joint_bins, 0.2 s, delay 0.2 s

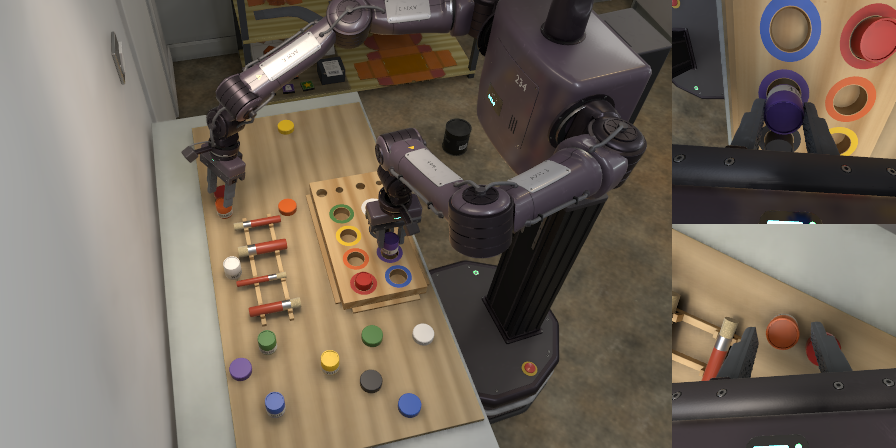R joints 91 16 -121 39 -54 23 99, 713 -210 81, 23 12 -97, 43 -90 -1, 53. L joints 97 20 -111 112 -70 -1 86, 377 43 85, 0 0 -100, 100 -7 -1, 36. Torso joints 780. Base. Camera 758 803 1204, -20 -59 -78, -95 31 0

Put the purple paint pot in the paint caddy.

128 128 128 128 128 128 128 122 128 128 128 127 128 128 127 61 128 128 128 128
